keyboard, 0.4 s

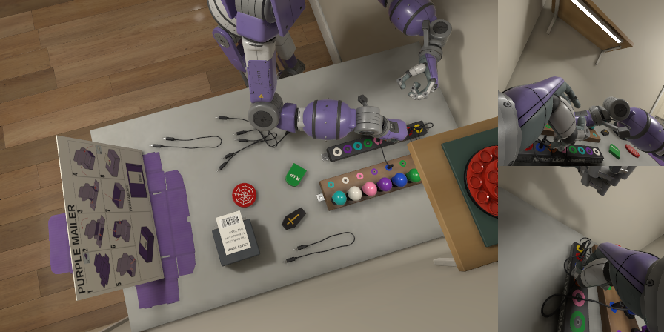R 461 1142 378, 10 99 -1, 99 -10 4, 0, tips 35 66 102, 20 42 64, 5 40 63, -10 38 58. L 461 991 458, -79 31 -53, -41 38 83, 10, tips 17 -29 106, 17 -66 107, 6 -43 74, -10 -40 66. Base. Camera 1181, 1 97 23, 100 -1 0

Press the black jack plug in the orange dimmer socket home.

R> f11 index 0 1 -1 L> x1
